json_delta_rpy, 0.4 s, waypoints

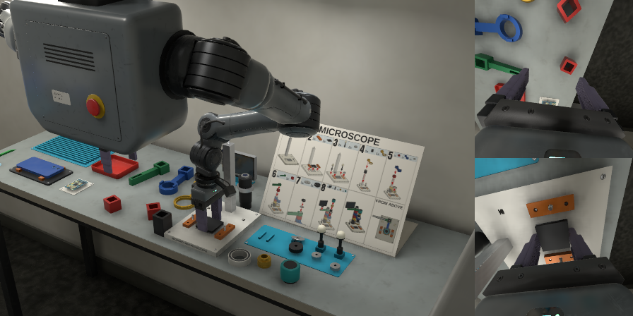R 324 6 29, 1 0 -100, -100 1 -1, 57. L 315 326 139, 0 0 -100, -100 3 0, 94. Base. Camera -789 -844 914, 74 50 -44, 55 -83 -2

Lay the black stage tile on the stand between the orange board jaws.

{"right": {"position": {"x": -0.5, "y": 0.1, "z": -6.2}, "grip": 0.50}, "left": {"position": {"x": 0.3, "y": -0.1, "z": 0.9}}, "base": {"forward": -0.2, "left": -0.1, "turn_left": 0.0}}
